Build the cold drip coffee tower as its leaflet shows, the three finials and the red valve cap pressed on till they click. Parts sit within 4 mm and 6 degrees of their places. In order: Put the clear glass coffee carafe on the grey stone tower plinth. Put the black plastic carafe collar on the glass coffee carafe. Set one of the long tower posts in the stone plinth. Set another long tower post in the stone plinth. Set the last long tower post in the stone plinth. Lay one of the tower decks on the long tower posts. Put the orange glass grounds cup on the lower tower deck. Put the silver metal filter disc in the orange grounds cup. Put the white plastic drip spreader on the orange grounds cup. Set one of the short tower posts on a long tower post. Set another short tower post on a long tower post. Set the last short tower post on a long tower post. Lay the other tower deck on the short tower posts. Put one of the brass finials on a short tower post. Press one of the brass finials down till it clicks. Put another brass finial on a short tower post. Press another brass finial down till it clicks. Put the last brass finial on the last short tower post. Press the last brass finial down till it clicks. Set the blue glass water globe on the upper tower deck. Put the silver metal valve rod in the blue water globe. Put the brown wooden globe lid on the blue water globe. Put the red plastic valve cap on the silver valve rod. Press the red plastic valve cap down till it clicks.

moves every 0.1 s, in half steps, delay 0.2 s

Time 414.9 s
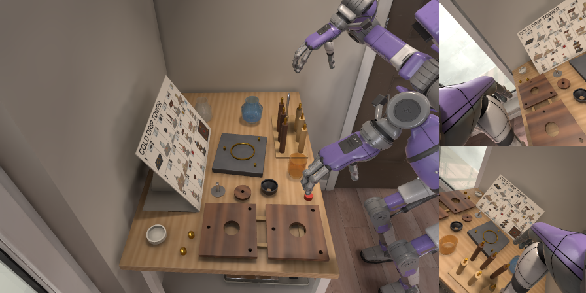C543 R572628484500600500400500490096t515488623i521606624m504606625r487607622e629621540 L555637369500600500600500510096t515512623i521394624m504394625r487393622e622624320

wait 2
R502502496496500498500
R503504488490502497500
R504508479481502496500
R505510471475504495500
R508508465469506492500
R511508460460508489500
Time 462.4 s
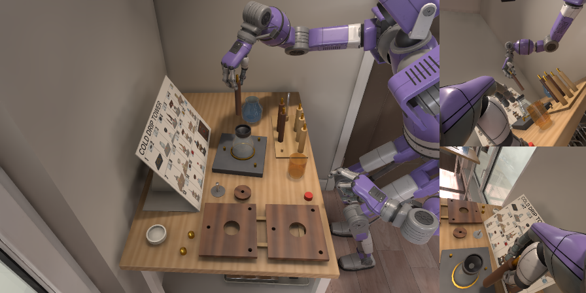C543 R504637477501600500421501438016t514529625i524559626m506559626r490541563e567629536 L579683400446562557543578455073t515497625i524409626m506410625r490460566e681669385

R462538463501508504500
R484534440
R499542434501502502500
R504550449
R502560472
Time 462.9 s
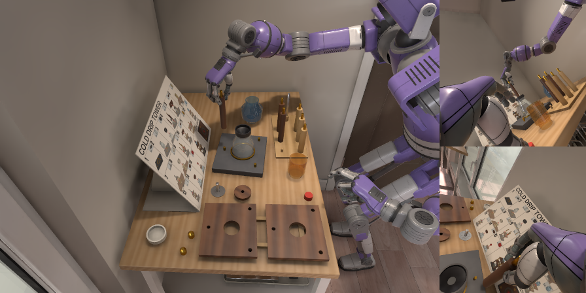C543 R492648470500600500417501444016t514529625i524559626m506559626r490541563e565630527 L579683400446562557543578455073t515497625i524409626m506410625r490460566e681669385

R502556491
R501546498
R502528499
R500512500
R500502500
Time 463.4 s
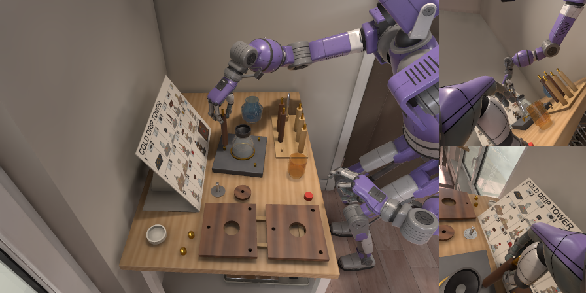C543 R493662465500600500417500444016t514529625i524559626m506559626r490541563e566637523 L579683400446562557543578455073t515497625i524409626m506410625r490460566e681669385

hold
hold
R496504499
R493508498
R495506497
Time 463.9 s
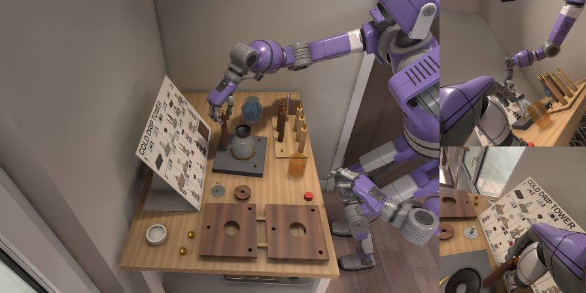C543 R493663465500600500417500444016t514529625i524559626m506559626r490541563e567638523 L579683400446562557543578455073t515497625i524409626m506410625r490460566e681669385

R498504499
R500506500
R502512499
R502514499e505506509
R502514501499500502500e503508512
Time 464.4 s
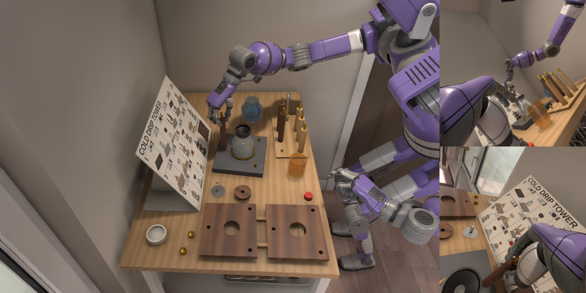C543 R492665464500600500417500444016t514529625i524559626m506559626r490541563e567638522 L579683400446562557543578455073t515497625i524409626m506410625r490460566e681669385

R503514503497500503500e506514513
R503516503497500503500
hold
hold
R500500500
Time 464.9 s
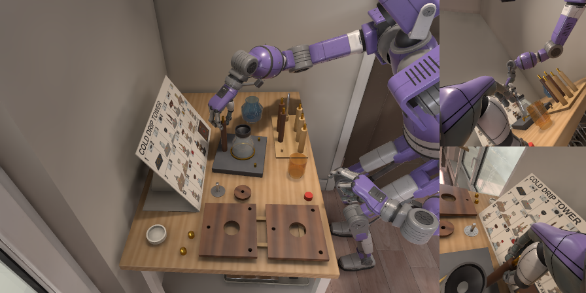C543 R492669465498600499417498444016t514529625i524559626m506559626r490541563e568642525 L579683400446562557543578455073t515497625i524409626m506410625r490460566e681669385

hold
Rt501503500i499497499m500500499
Rt500501500i500499500m500500499
R500498500t500499500i500501500m500501500
R500496500t500499500i500502500m500501501
R500494500t500498500i500502500m500502501
R500482500t500498500i500503500m500503500
R500466500t500495500i500506500m500507500r500500501
R500446500t501492499i499512499m500511499r500500502
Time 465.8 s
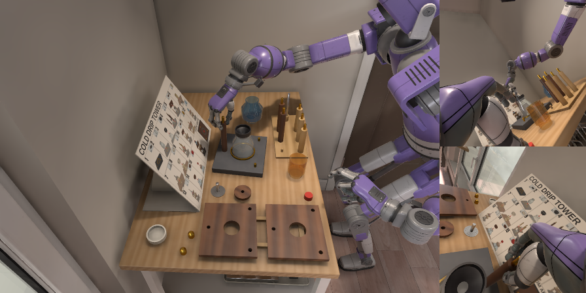C543 R492668465498600499417498444019t514527625i524561626m506561626r490541563e568641525 L579683400446562557543578455073t515497625i524409626m506410625r490460566e681669385

R502432499t501495500i499509499m500509500r500500503
R506434500500494500500t501499500
R513452502500488500500t500501500
R525472507500480500500
R536490510502472499500
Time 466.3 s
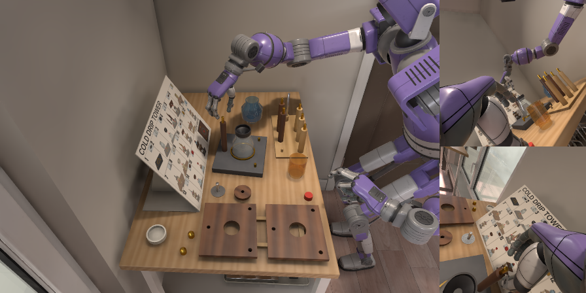C543 R493654464498600498418497443037t515520625i523573625m506572625r490540565e566634524 L579683400446562557543578455073t515497625i524409626m506410625r490460566e681669385

R541498511502466499500
R543498510500464500500
R543500512499464498500
R543502512501464498500
R543500512502462499500
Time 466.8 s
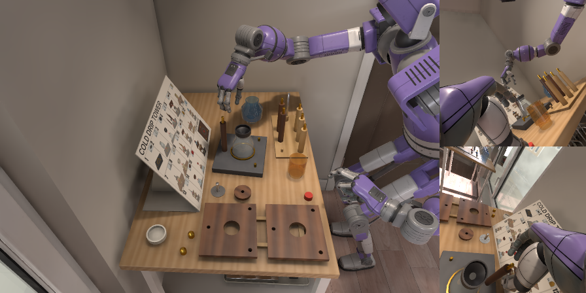C543 R503650467497600499436497423036t515521624i523573625m506572626r490541566e567636531 L579683400446562557543578455073t515497625i524409626m506410625r490460566e681669385

R545498510499464498500
R545500510499464498500e506502519
R543500512502464499500
R543500512501464498500
R543500510499464498500
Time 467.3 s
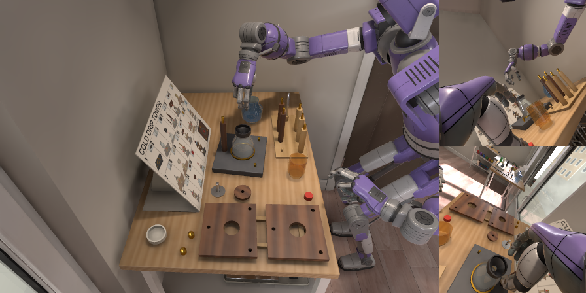C543 R515650470498600498467498406036t515521624i523573625m506572626r490541566e569638536 L579683400446562557543578455073t515497625i524409626m506410625r490460566e681669385

R543498510499464498500
R543500512502464499500
R545500512502462499500
R545500512501464498500i500499500
R543498510501464498500
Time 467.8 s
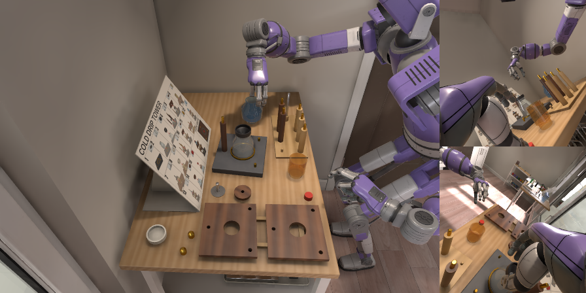C543 R527650473499600499501499400036t515521624i523573625m506572626r490541566e571640540 L579683400446562557543578455073t515497625i524409626m506410625r490460566e681669385

R543498510502464499500e501492512
R543500510502464499500e502484520
R543500512501464498500e502482520
R541500511499466498500e501482518
R536500508500470500500e503482516
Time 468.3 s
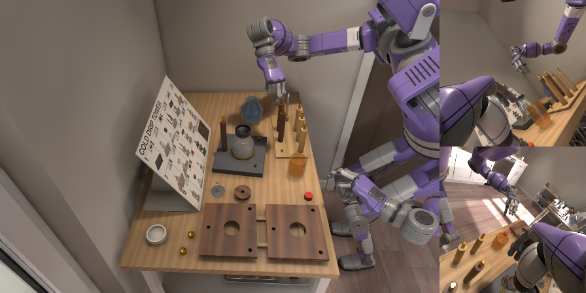C543 R539650476499600500535500406036t515521624i523572625m506572626r490541566e571639543 L579683400446562557543578455073t515497625i524409626m506410625r490460566e681669385

R529506506502478499500e501486512
R518512505501486498500e503496510
R509522503499492498500e504506507
R504526501
R500518500
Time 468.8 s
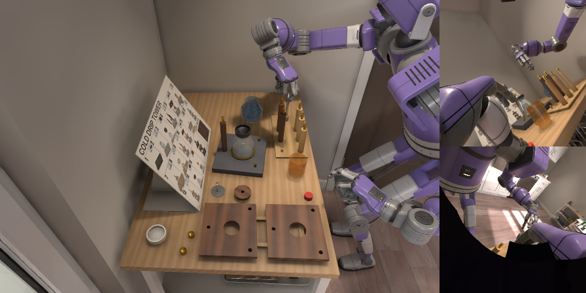C543 R548651479500600500557500418036t515521624i523572625m506572626r490541566e572635547 L579683400446562557543578455073t515497625i524409626m506410625r490460566e681669385

hold
hold
hold
R500516500
R501534498
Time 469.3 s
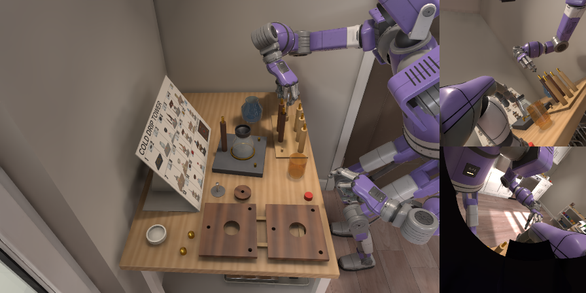C543 R548655479500600500558500419036t515521624i523572625m506572626r490541566e573637547 L579683400446562557543578455073t515497625i524409626m506410625r490460566e681669385

R499546498
R499550498
R500552500
R500550500
R500540500
